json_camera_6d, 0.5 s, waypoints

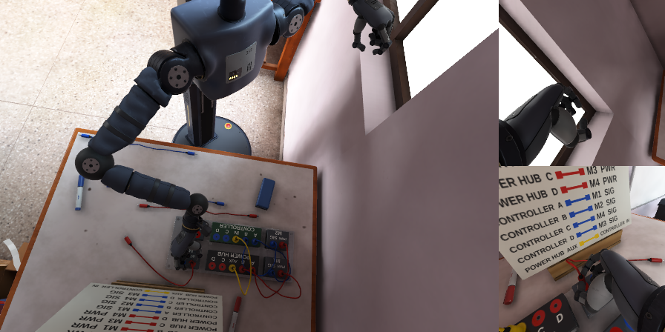R -194 335 896, 26 80 54, -82 48 -32, 3, tips 17 34 106, 19 58 108, 7 45 62, -11 43 55, -23 42 50. L 327 -308 722, 17 69 71, -62 -49 62, 12, tips 17 -28 106, 17 -66 108, 6 -43 74, -10 -40 66, -21 -39 60. Base. Camera 1044, 16 -35 -92
{"right": {"position": [-0.194, 0.335, 0.896], "rotation": [0.510, 0.357, -0.783, -0.819, 0.479, -0.316], "gripper": 0.003, "thumb": [0.017, 0.034, 0.106], "index": [0.019, 0.058, 0.108], "middle": [0.007, 0.045, 0.062], "ring": [-0.011, 0.043, 0.055], "little": [-0.023, 0.042, 0.050]}, "left": {"position": [0.327, -0.308, 0.722], "rotation": [-0.769, 0.543, -0.338, -0.616, -0.485, 0.621], "gripper": 0.012, "thumb": [0.017, -0.028, 0.106], "index": [0.017, -0.066, 0.108], "middle": [0.006, -0.043, 0.074], "ring": [-0.010, -0.040, 0.066], "little": [-0.021, -0.039, 0.060]}, "base": [0.000, 0.000, 0.000]}

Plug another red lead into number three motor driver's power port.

{"right": {"position": [-0.195, 0.338, 0.904], "rotation": [0.512, 0.365, -0.777, -0.819, 0.479, -0.315], "gripper": 0.000, "thumb": [0.018, 0.043, 0.102], "index": [0.020, 0.050, 0.104], "middle": [0.007, 0.045, 0.062], "ring": [-0.010, 0.043, 0.055], "little": [-0.022, 0.042, 0.050]}, "left": {"position": [0.327, -0.308, 0.722], "rotation": [-0.769, 0.543, -0.338, -0.616, -0.485, 0.621], "gripper": 0.011, "thumb": [0.017, -0.028, 0.105], "index": [0.017, -0.066, 0.108], "middle": [0.006, -0.043, 0.074], "ring": [-0.010, -0.040, 0.066], "little": [-0.021, -0.039, 0.060]}, "base": [0.000, 0.000, 0.000]}
